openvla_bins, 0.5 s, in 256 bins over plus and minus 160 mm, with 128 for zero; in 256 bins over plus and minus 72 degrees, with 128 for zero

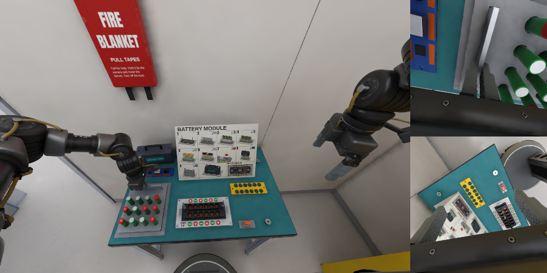R 344 63 418, 0 71 70, -25 68 -69, 110. L -300 247 716, 0 71 70, 5 70 -71, 6. Base. Head -2 45. Camera 714, 0 -71 -70

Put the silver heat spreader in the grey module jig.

128 128 128 128 128 128 255 169 107 86 128 129 127 0 128 128 128 128 128
